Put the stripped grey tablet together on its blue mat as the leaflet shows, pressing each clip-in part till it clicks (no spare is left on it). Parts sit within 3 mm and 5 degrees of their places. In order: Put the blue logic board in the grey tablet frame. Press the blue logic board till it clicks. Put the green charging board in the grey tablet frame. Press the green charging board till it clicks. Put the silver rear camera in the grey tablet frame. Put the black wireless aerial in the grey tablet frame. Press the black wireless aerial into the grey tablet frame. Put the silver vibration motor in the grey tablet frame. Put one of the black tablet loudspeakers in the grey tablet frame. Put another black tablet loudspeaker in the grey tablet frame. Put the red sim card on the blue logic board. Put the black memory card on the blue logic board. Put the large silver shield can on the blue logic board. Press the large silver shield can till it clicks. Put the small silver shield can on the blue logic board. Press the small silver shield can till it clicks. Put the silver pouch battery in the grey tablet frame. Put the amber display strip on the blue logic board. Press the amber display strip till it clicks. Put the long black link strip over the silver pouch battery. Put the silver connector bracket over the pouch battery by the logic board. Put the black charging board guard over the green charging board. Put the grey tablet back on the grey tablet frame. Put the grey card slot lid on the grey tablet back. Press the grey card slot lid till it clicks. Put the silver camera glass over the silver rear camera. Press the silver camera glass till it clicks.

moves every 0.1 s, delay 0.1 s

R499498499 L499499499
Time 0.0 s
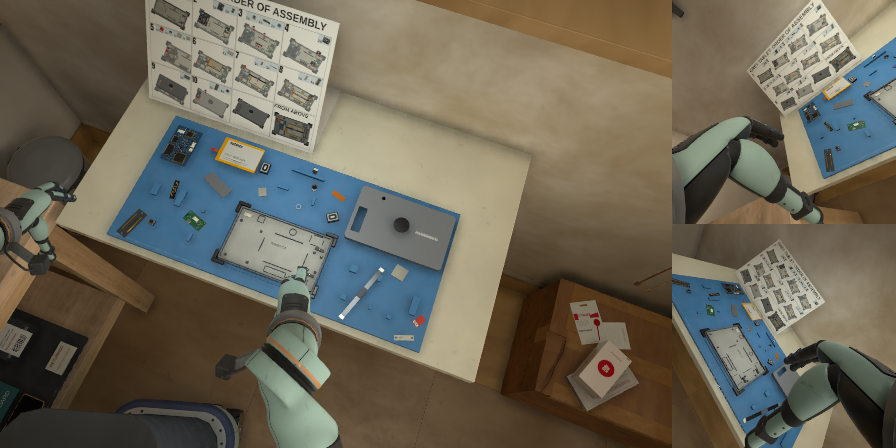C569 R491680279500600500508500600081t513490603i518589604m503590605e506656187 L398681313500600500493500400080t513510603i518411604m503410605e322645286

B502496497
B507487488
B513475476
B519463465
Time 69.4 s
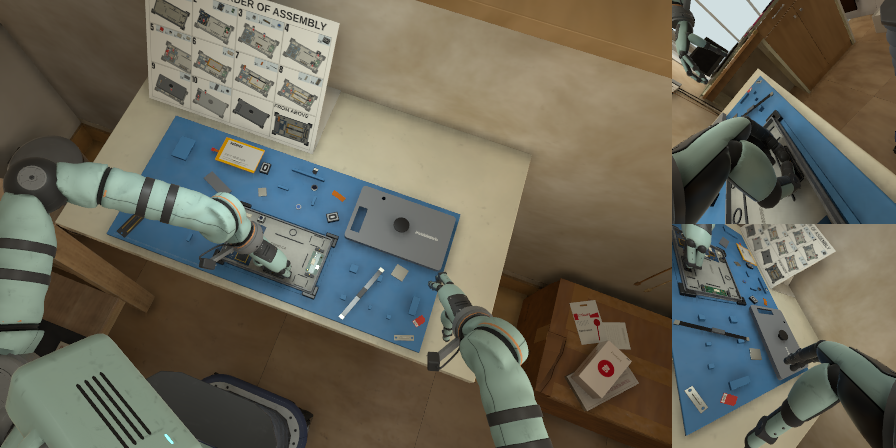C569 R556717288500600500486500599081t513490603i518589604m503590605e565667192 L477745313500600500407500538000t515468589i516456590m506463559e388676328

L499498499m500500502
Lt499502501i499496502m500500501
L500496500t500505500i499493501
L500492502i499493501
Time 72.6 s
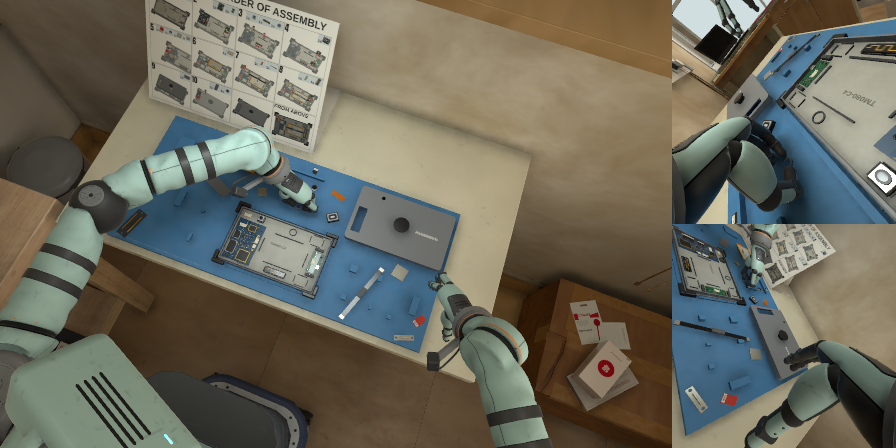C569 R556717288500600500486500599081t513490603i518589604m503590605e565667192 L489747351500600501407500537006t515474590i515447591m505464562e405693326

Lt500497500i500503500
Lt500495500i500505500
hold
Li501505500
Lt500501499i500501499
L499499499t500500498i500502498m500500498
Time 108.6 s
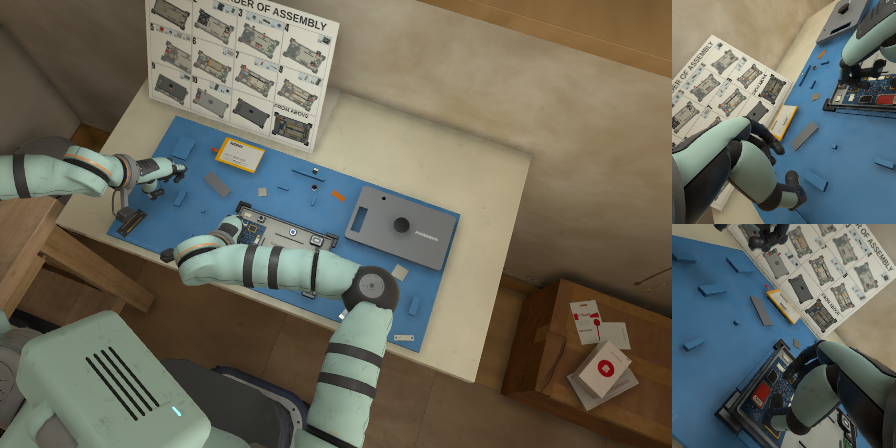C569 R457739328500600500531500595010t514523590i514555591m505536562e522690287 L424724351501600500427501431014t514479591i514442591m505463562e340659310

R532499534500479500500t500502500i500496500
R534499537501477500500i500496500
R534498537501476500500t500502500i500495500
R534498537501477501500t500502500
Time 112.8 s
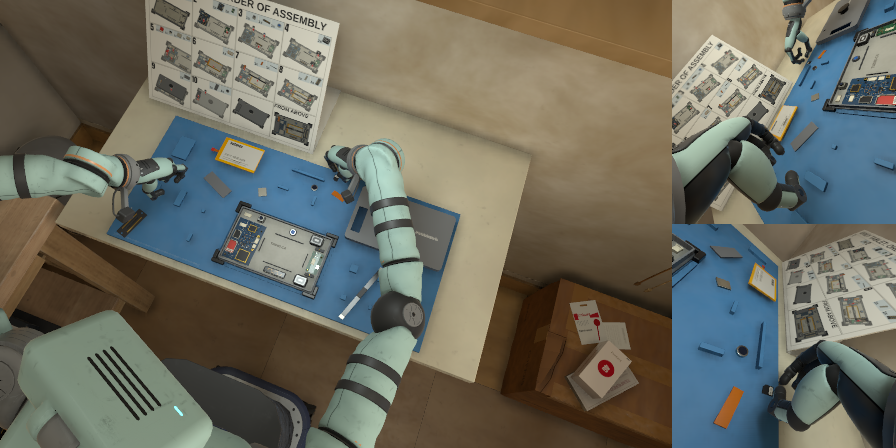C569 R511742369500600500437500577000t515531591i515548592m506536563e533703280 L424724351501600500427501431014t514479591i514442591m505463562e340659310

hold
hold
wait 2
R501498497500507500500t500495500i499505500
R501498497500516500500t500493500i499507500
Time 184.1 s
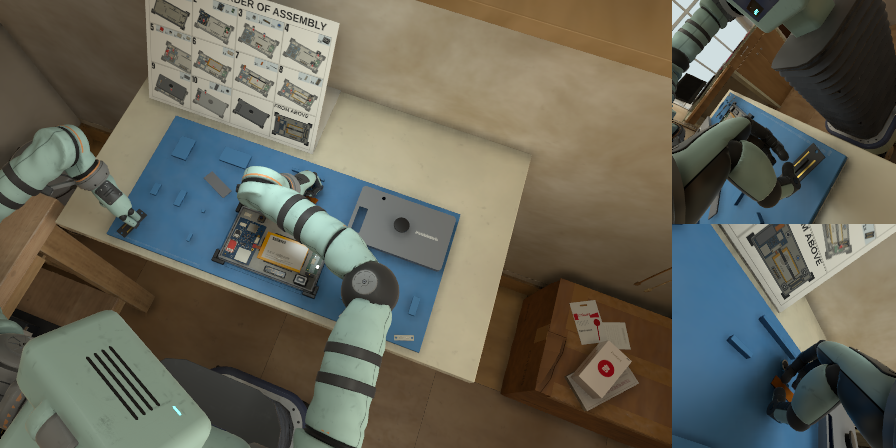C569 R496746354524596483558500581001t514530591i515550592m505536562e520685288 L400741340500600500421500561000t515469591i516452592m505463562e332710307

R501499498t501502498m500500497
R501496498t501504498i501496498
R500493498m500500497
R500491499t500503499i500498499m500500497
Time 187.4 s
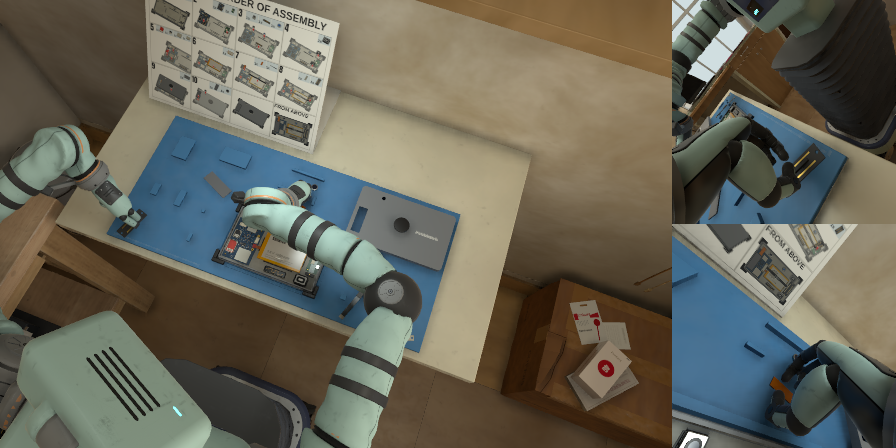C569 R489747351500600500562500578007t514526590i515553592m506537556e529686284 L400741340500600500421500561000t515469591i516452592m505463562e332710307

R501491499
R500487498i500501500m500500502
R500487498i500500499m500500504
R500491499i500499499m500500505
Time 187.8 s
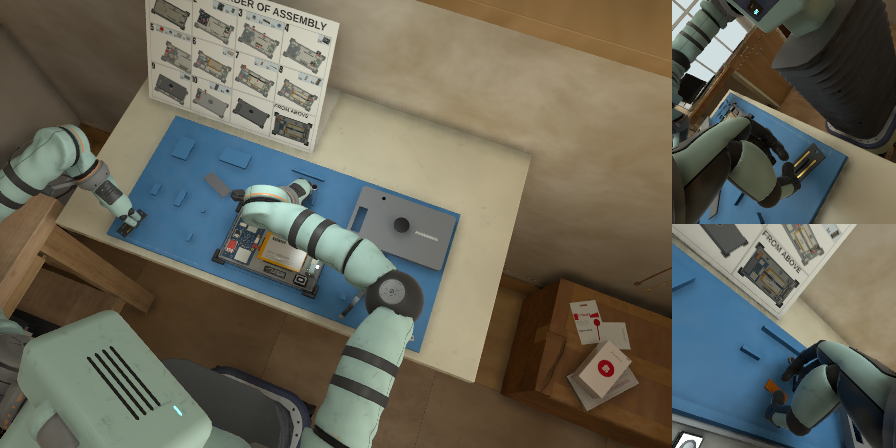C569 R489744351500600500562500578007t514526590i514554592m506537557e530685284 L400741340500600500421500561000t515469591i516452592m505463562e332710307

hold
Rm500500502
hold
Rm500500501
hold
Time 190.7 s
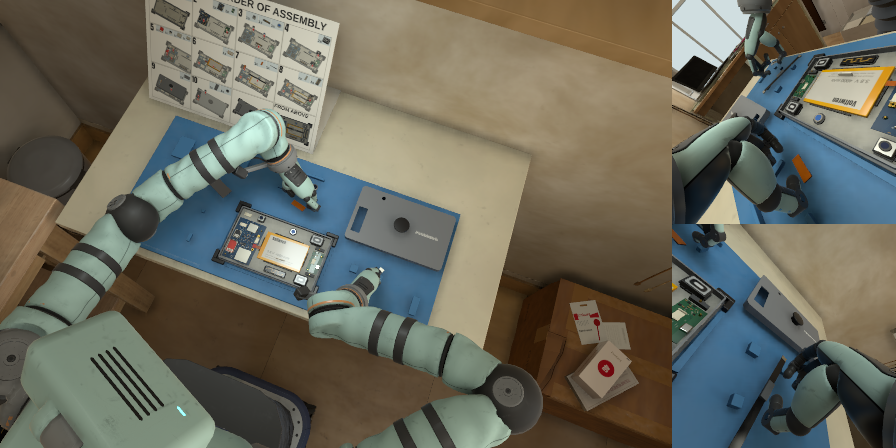C569 R523740301509600498566495575014t514521591i515559592m506536562e564673248 L490742352500600500419500559020t513483591i514438592m505463562e414709327

hold
hold
L498499499
R498499500 L497499499
L497498499
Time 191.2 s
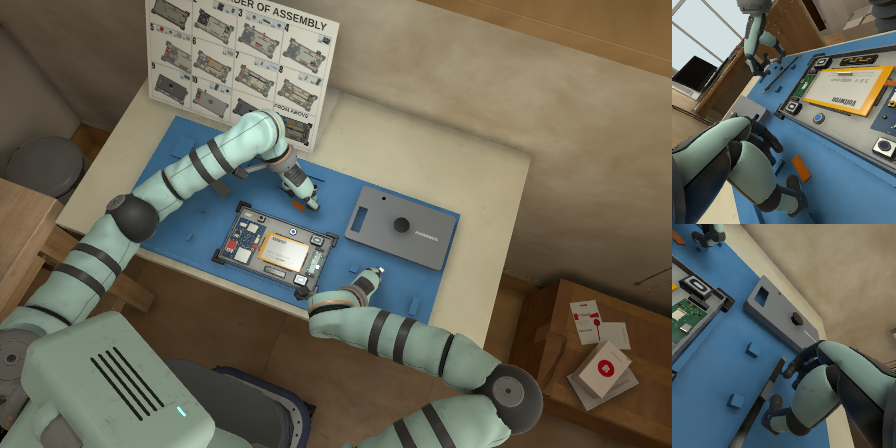C569 R523740301509600498566495575014t514521591i515559592m506536562e564673248 L490742352500600500419500559020t513483591i514438592m505463562e413709327

R498498500
hold
hold
hold
L499500499
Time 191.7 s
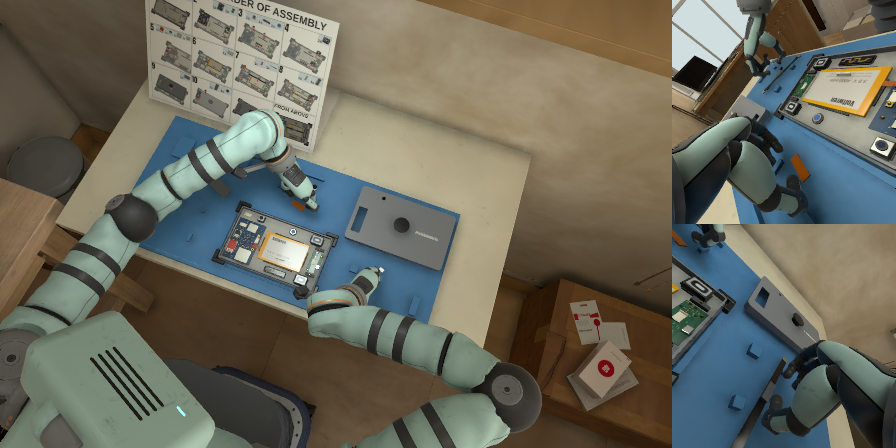C569 R523740301509600498566495575014t514521591i515559592m506536562e564673248 L489742352500600500419500559020t513483591i514438592m505463562e413709327

L497505498
L496510496
L497510497
L498507498
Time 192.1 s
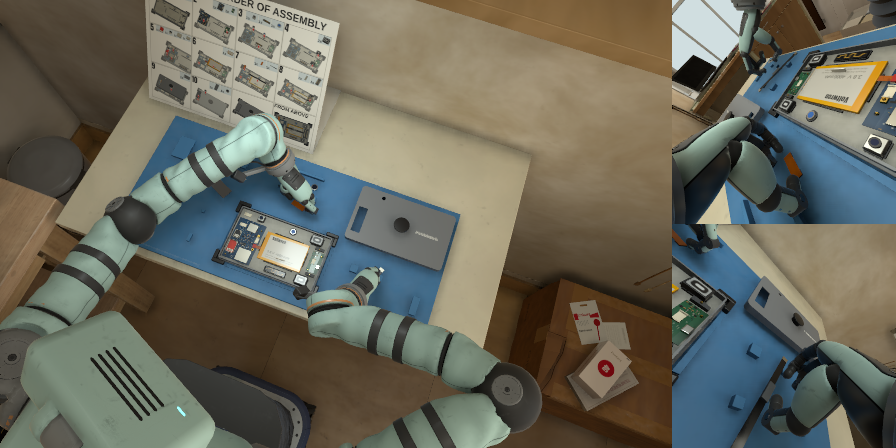C569 R523740301509600498566495575014t514521591i515559592m506536562e564673248 L489745351500600500419500559020t513483591i514438592m505463562e412711327

L499503499
hold
hold
hold
Lt501497500i500502501
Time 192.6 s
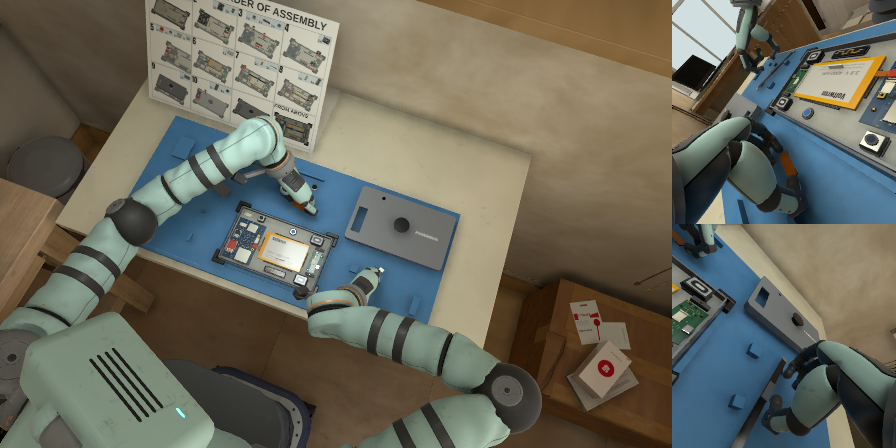C569 R523740301509600498566495575014t514521591i515559592m506536562e564673248 L489747351500600500419500559020t513484591i514438591m505463562e412712326

Lt501495500i501505501
L499501499500500500500
Li500505501
L498501499t500500499i500501500
Lt500498499i500503499m500500498
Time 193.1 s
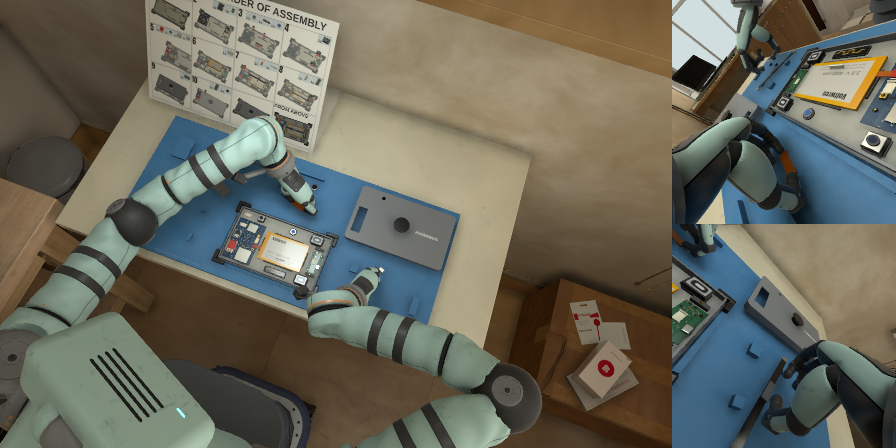C569 R523740301509600498566495575014t514521591i515559592m506536562e564673248 L489746351500600500419500559016t514481591i514441592m505463562e412712326

Lm500500497
L498498500500500500500t500496499i500504499
L498494499t500495499i501505499m500500497
L499491499i501506499
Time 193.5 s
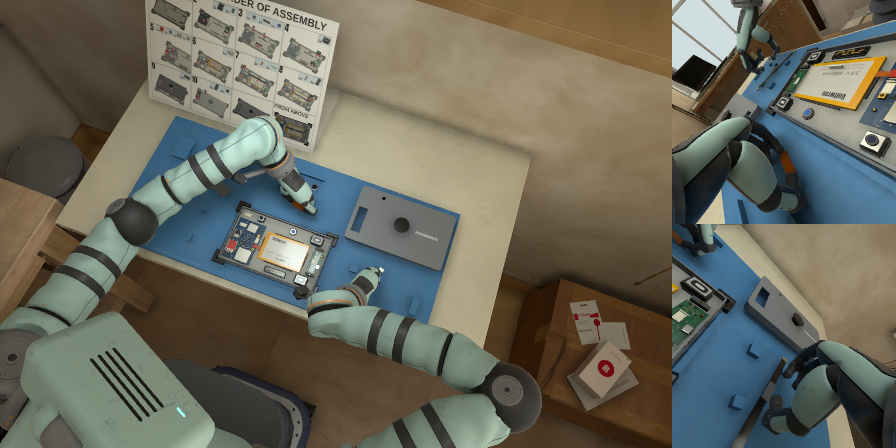C569 R523741301509600498566495575014t514521591i515559592m506536562e564673248 L489746351500600500419500558016t514481591i514441591m505463559e412712326

L499490499t500494498i501507498m500500497
hold
hold
L498498499t500493498m500500498
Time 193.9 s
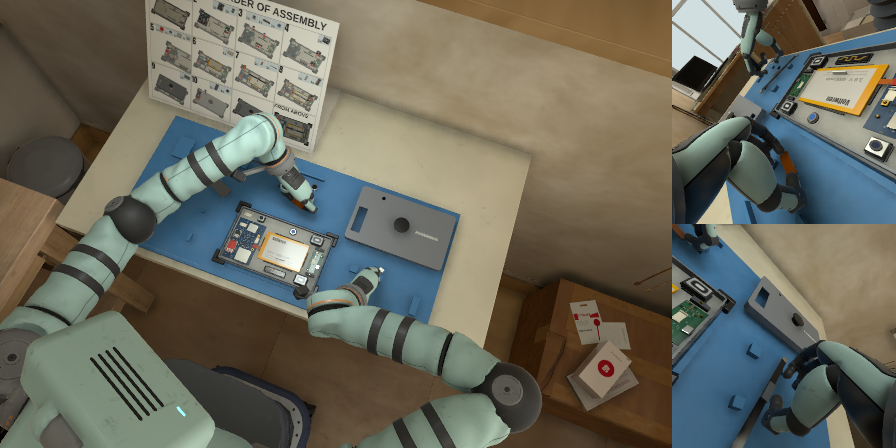C569 R523740301509600498566495575014t514521591i515559592m506536562e564673248 L489744351500600500419500558016t514481591i514441592m505463556e412711327

hold
L499497499
L498492499500498500500m500500498
L496487498500495500500
L493490497500490500500
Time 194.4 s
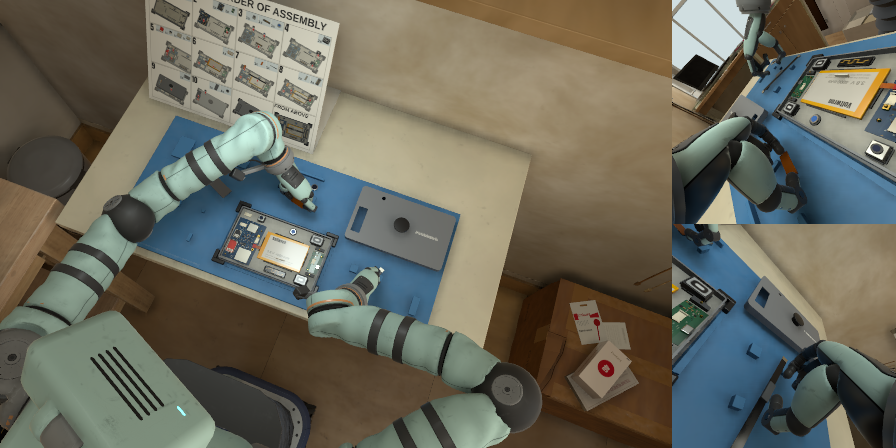C569 R523740301509600498566495575014t514521591i515559592m506536562e564673248 L488741351500600500417500556016t514481591i514441592m505463554e410710328

L491496496500486500500
L490498496500484500500
L489498496500482499500
L489499496499482499500
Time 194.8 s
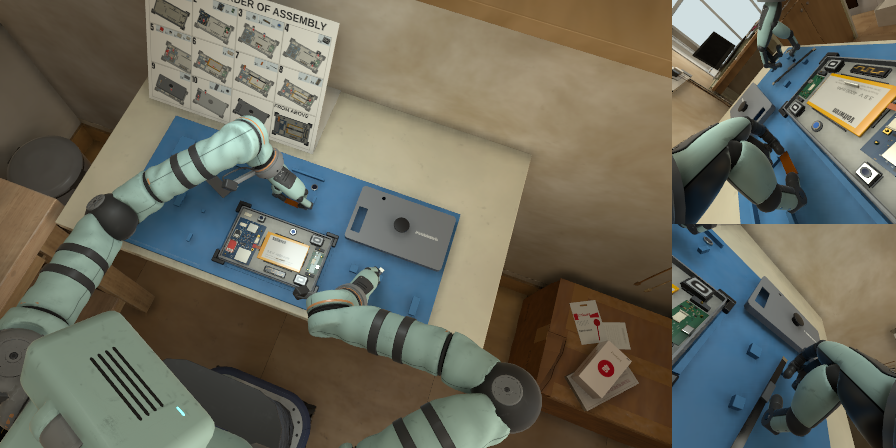C569 R523740301509600498566495575014t514521591i515559592m506536562e564673248 L484740350500600500406500534016t514481591i514441592m505463553e400714329

L489499496499482500500
L490498496500482500500
L490499496500483500500
L490499496499483500500e486506498
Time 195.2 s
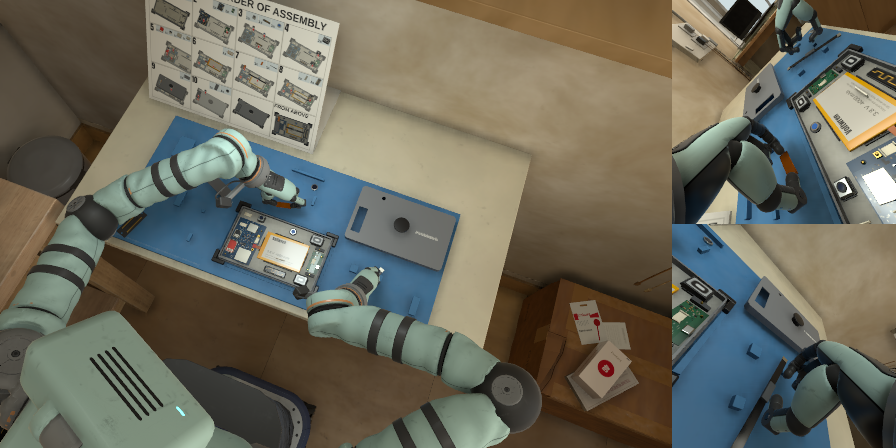C569 R523740301509600498566495575014t514521591i515559592m506536562e564673248 L481740348500600500401500510016t514481591i514441592m505463553e392715329

L490499495499482500500
L490498496500482500500
L489498496500482500500
L489499496500482500500
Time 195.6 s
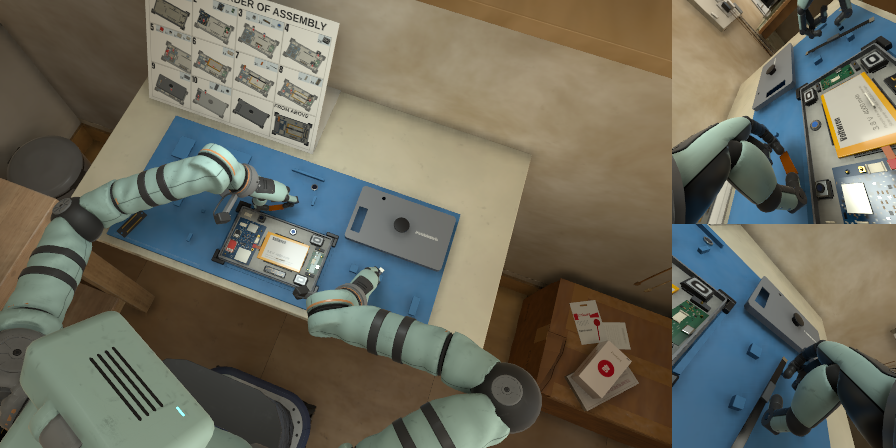C569 R523740301509600498566495575014t514521591i515559592m506536562e564673248 L476740347501600500402501479016t514481591i514441592m505463553e384717329

L490499496500482501500
L490498496500482501500
L490498496500482500500
L490499495500482500500
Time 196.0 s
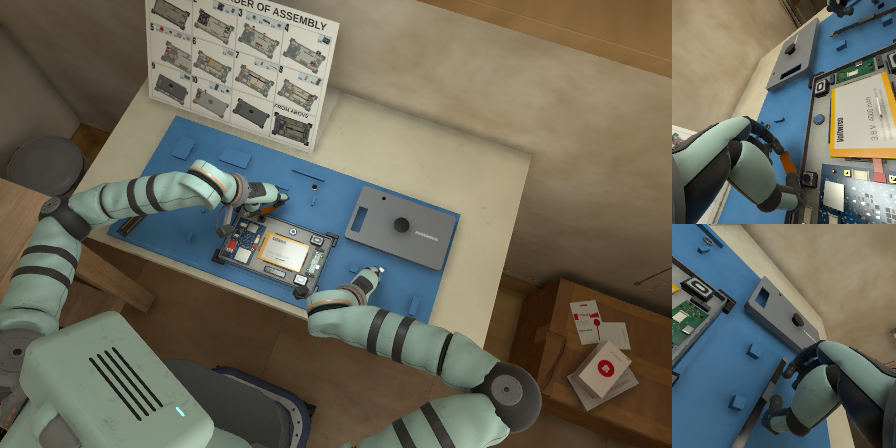C569 R523740301509600498566495575014t514521591i515559592m506536562e564673248 L472740346500600500410500456016t514481591i514441592m505463553e380716329

L490499496500482500500
L490498496500482500500
L490498496500482501500
L490499496500482501500
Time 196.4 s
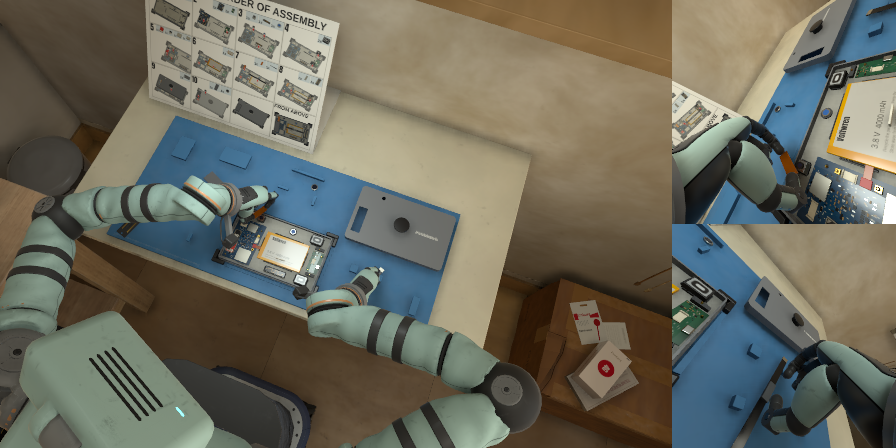C569 R523740301509600498566495575014t514521591i515559592m506536562e564673248 L468740344500600500426500433016t514481591i514441592m505463553e378715329

L490499496500482500500e501500500
L490498496500482500500e502500500
L490498495500483500500
L491499496500483500500t501496499i501504499m500499499
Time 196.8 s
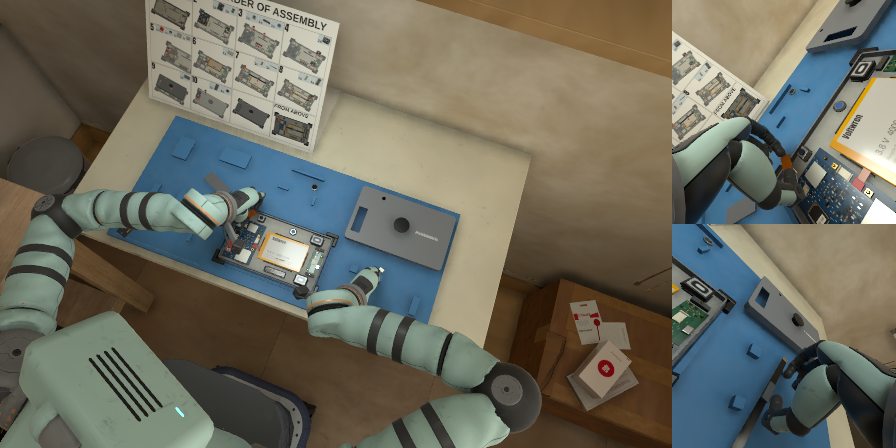C569 R523740301509600498566495575014t514521591i515559592m506536562e564673248 L463740343501600500450500414007t514475589i515447590m505463553e378714329

L492500496500485501500
L494504497500490501500t500498500
L497507498500495500500t500497499i500503500
L498505498t500497499i500503500
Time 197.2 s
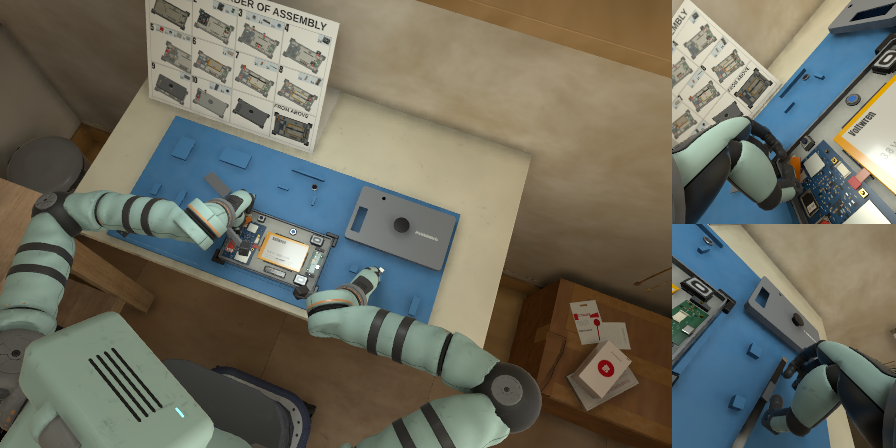C569 R523740301509600498566495575014t514521591i515559592m506536562e564673248 L461742342500600500464500407003t515472589i516451589m505462552e379713329

L499501499t500500502i499500503m500501510
Lt500498502i500502502
Lt500498502i500503502
Lt500496501i501504501
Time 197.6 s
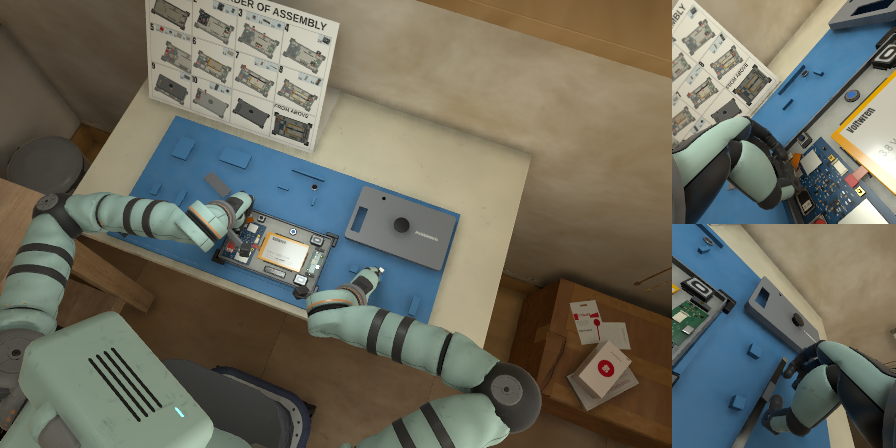C569 R523740301509600498566495575014t514521591i515559592m506536562e564673248 L460743342500600500464500407000t515470590i515453592m505463562e379714329

Lt500499500i500503500m500500501
L498493499t500507500i499492499
L497483500t499513500i498485499
L497478500t499513500i498484500
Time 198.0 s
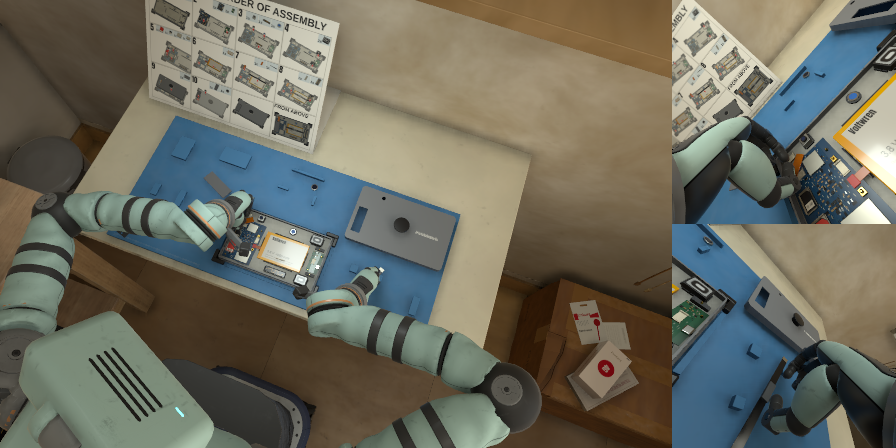C569 R523740301509600498566495575014t514521591i515559592m506536562e564673248 L460740342500600500464500407006t514474590i515448591m505463562e378712330

L497479500t499510500
L498485499
L499492499
hold
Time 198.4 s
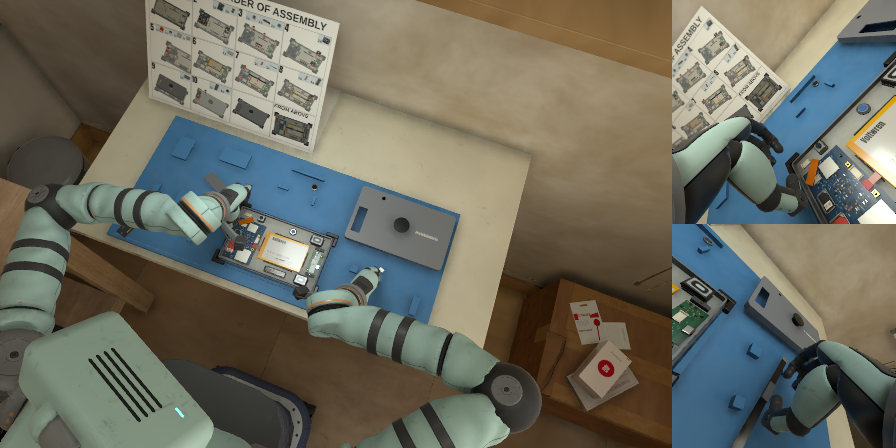C569 R523740301509600498566495575014t514521591i515559592m506536562e564673248 L459734342500600500464500407020t513483590i514438592m505463562e378707331

hold
L499498499500507500500t500497500i500504500
L499498499500515500500t501495500i501505500
L499499498500525500500i501505500
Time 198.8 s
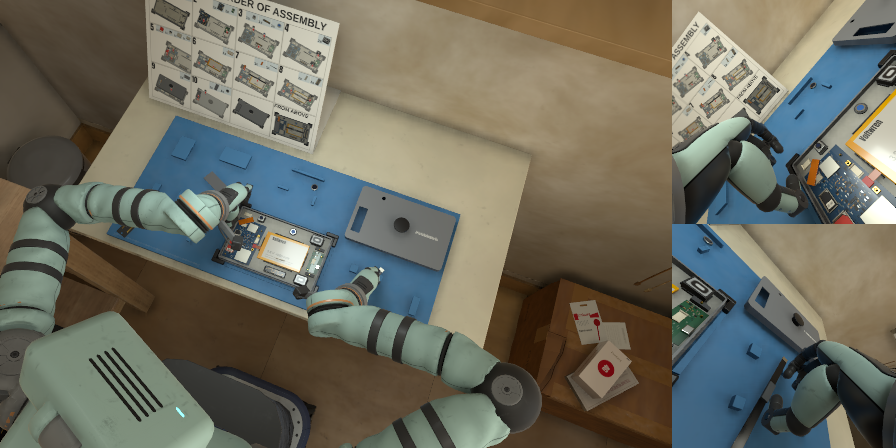C569 R523740301509600498566495575014t514521591i515559592m506536562e564673248 L459734342500600500454500411017t514482590i514441592m505463562e376709330

L500499498500533500500i501505500
L500498498501538501500t500498500i500505500e486516492
L500498498501541500500t500498500i500503500
L500499498501542500500t500497500
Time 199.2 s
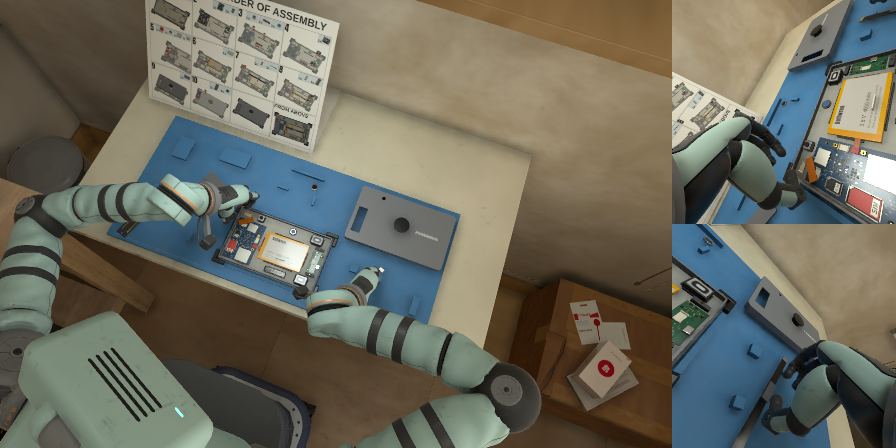C569 R523740301509600498566495575014t514521591i515559592m506536562e564673248 L459734342499600501414500449010t514478591i515446592m505463562e370715327

L500499498501542500500t500497500
L500499498501542500500t500500499i500502499e507507499
L500499498501541500500t500498498i501505498m500500498
L500499498501541500500t500501500i500501500m499500500
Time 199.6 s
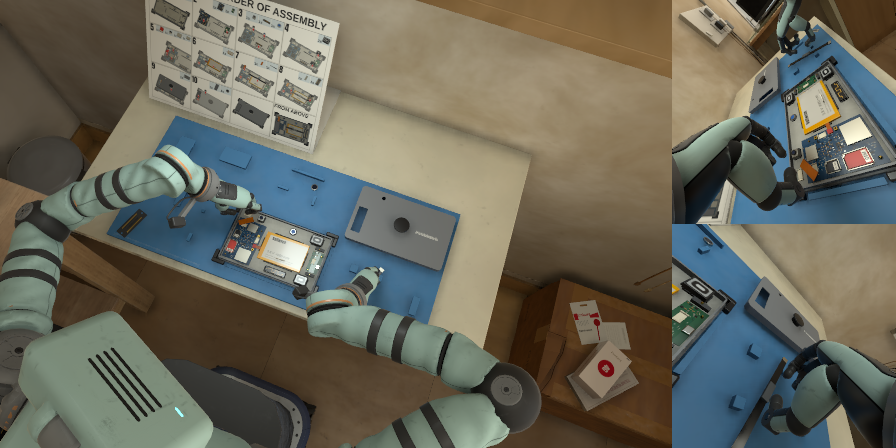C569 R523740301509600498566495575014t514521591i515559592m506536562e564673248 L460734341500600503400500502008t514476590i515447591m505463562e370716327

L500498498501542500500t500498500i500502500m500500499
L500498498501542500500t500499501i499498501m500500501e526495506
L500498498501542500500
L500499498501542499500
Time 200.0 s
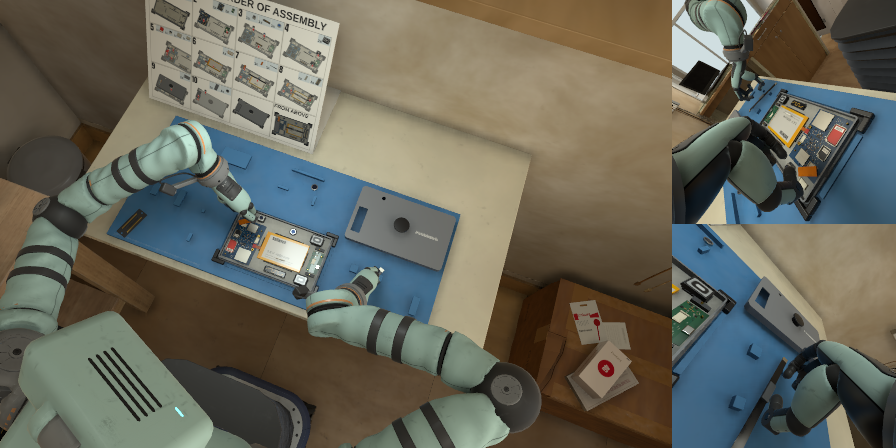C569 R523740301509600498566495575014t514521591i515559592m506536562e564673248 L460734341502600503426500568006t514474590i515448591m505464562e381714329

L500499498500541499500i500499500
L500498498501540500500
L500499498501539500500
L500504498501533500500
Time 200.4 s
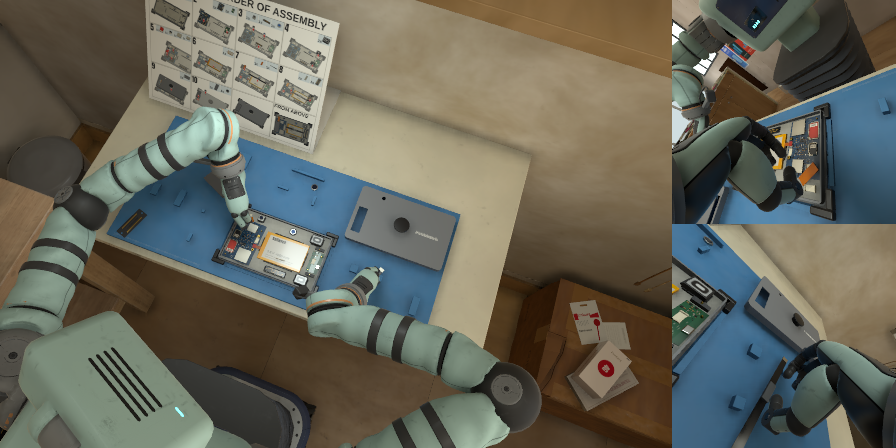C569 R523740301509600498566495575014t514521591i515559592m506536562e564673248 L460734341505600502473500596006t514474590i515447592m505464562e390709331

L500509498501524500500e518489501
L499512499500512500500e509495501
L499512499500504500500e504502499
L499507499
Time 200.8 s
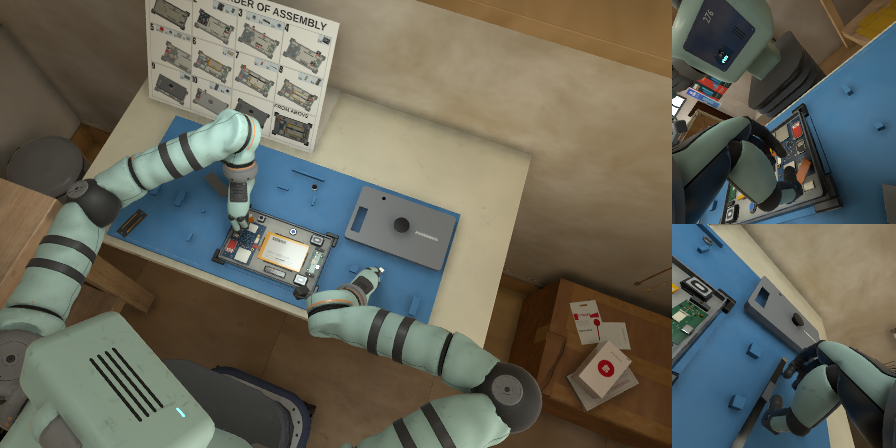C569 R523741301509600498566495575014t514521591i515559592m506536562e564673248 L460740340506600500503500600006t514474590i515447592m505464562e397704332

hold
hold
L499499499
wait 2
L499501499500494502500
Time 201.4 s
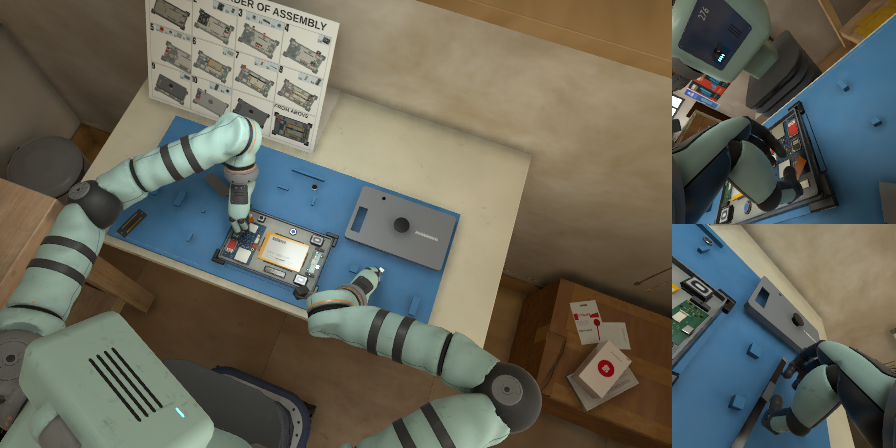C569 R523740301509600498566495575014t514521591i515559592m506536562e564673248 L460740340506600500503500600006t514474590i515447592m505464562e397705332

L500504499500489504500
L500506500499488505500
L499507500499489505500
L499506499500493503500
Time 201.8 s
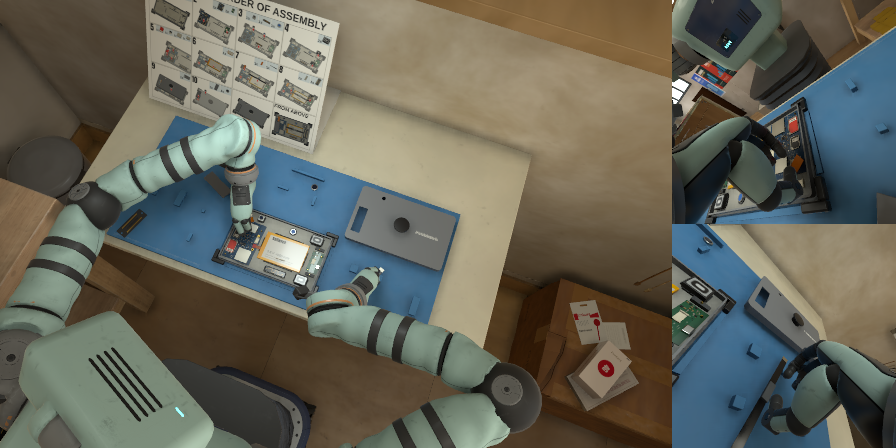C569 R523740301509600498566495575014t514521591i515559592m506536562e564673248 L460743341500600500488500599006t514474590i515447592m505464562e397707331

L499505499
L499503499
hold
hold
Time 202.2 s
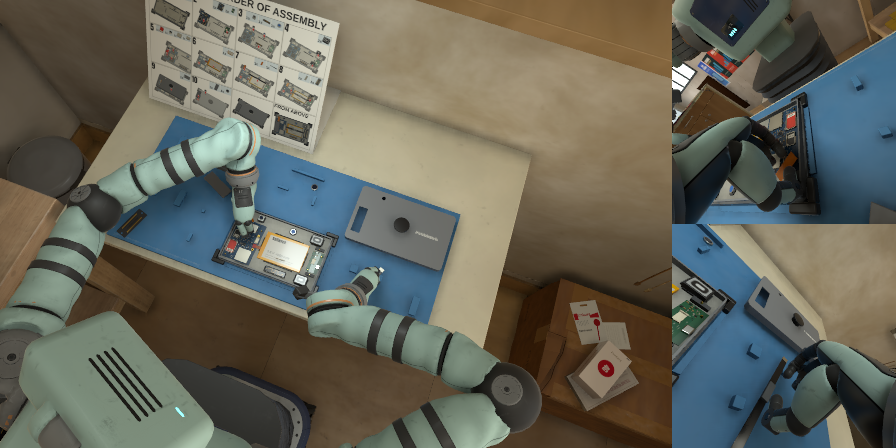C569 R523740301509600498566495575014t514521591i515559592m506536562e564673248 L460745340498600500484500599006t514474590i515447591m505464562e397708331

Lt500498500i500502500
Lt500495500i500504501
hold
Li500505500
Lt500502500i500505500
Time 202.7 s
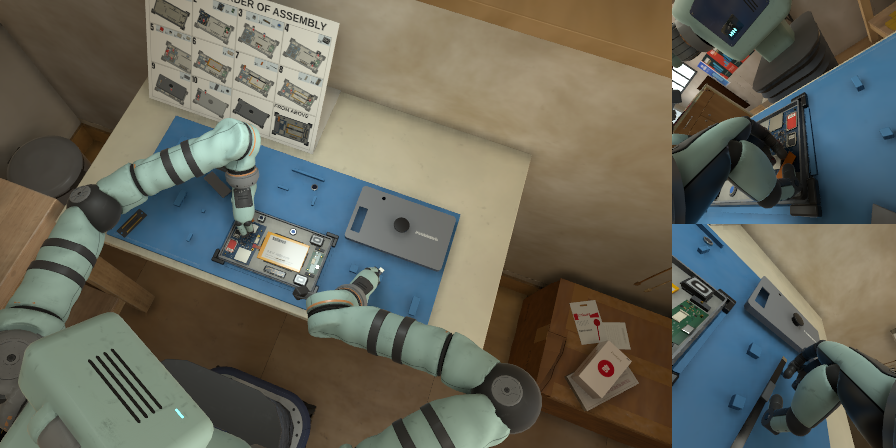C569 R523740301509600498566495575014t514521591i515559592m506536562e564673248 L460745340498600500484500599002t514471591i515449592m505464562e397708331

Lt500501499i500502499
Lt501498498i501503498m500500498
Lt501497498m500500497
Lt501496499i501503499
